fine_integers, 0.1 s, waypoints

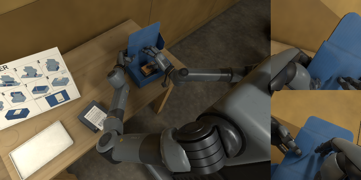R 551 -65 910, 83 23 -51, 54 -10 84, 95, tips 16 -8 123, 29 103 124, 6 104 124, -18 104 121. L 606 -8 931, -3 -93 -37, -100 4 -1, 2, tips 16 -40 121, 25 -59 124, 6 -59 123, -14 -59 121. Base. Camera 130 406 1694, 34 -33 -88, -62 -78 5
55138,-6543,90953,16440,16990,11649,9478,1584,-759,12338,2875,10304,12447,560,10433,12424,-1770,10385,12139,60605,-808,93119,14478,-15111,9925,249,1646,-4017,12060,2461,-5898,12352,560,-5933,12333,-1369,-5943,12067,0,0,0

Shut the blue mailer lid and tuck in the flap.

55163,-6750,89763,16480,17036,11593,9600,1431,-2867,11432,2837,10316,12485,560,10438,12425,-1790,10400,12136,60636,-1305,92872,14459,-15133,9872,0,1694,-4426,11906,2461,-5545,12304,560,-5732,12289,-1369,-5939,12063,23,5,-3
